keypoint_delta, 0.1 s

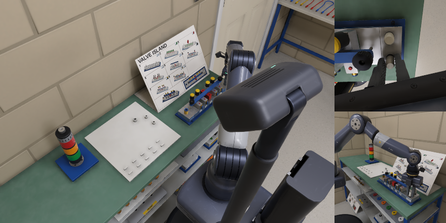R 326 1046 1105, -1 100 0, 48 0 88, 20. Base. Camera 1904, 0 76 65, 100 0 0

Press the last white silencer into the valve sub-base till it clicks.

R500500500496500492505500508 B500500500
